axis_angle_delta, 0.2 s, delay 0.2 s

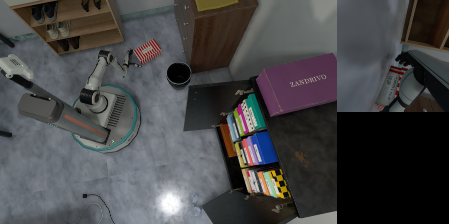R 749 -33 28, 64 -59 -50, 67 74 -1, 136, tips 21 -34 164, 30 167 165, 5 167 166, -17 167 161, -40 164 133. Base. Camera -288 -787 1987, 26 12 -96, 27 -96 -5

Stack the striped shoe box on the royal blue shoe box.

position: 2.1 -1.9 -0.1; rotation: 0.62 0.56 0.54 0.2; thumb: 0.0 0.0 0.0; index: 0.0 0.0 0.0; little: 0.0 -0.1 0.1
base: 0.0 0.0 0.0
